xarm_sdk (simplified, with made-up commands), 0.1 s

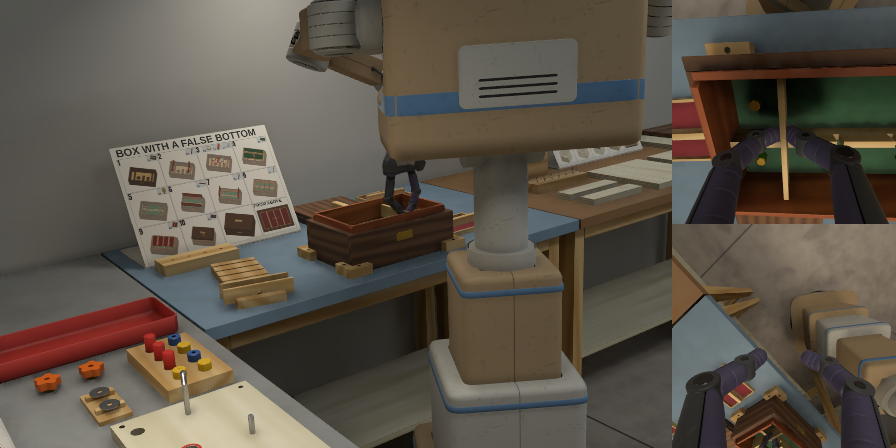R 292 -237 1073, 0 0 -100, -99 16 0, 34, tips 0 -25 146, 0 25 147. L 376 137 908, 4 -4 -100, -52 85 -6, 0, tips 0 8 145, 0 -8 146. Base. Camera -1376 326 1381, 96 -2 -27, -4 -100 -7
right.set_servo_cartesian([291.6, -237.3, 1072.8, -179.9, -0.2, -99.3])
right.set_gripper_position(230)
right.move_thumb(0.0, -25.5, 146.0)
right.move_index(0.0, 25.2, 146.8)
left.set_servo_cartesian([375.7, 137.1, 908.4, -176.7, 0.8, -148.4])
left.set_gripper_position(0)
left.move_thumb(0.0, 7.6, 144.8)
left.move_index(0.0, -7.9, 145.7)
base.move(0.0, 0.0, 0.0)

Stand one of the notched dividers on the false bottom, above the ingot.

right.set_servo_cartesian([291.6, -237.2, 1072.8, -179.9, -0.2, -99.3])
right.set_gripper_position(231)
right.move_thumb(0.0, -26.3, 146.7)
right.move_index(0.0, 26.0, 147.0)
left.set_servo_cartesian([375.3, 137.6, 903.1, -176.7, 0.8, -148.4])
left.move_thumb(0.0, -18.6, 128.1)
left.move_index(0.0, 32.1, 116.8)
base.move(0.0, -0.1, 0.0)
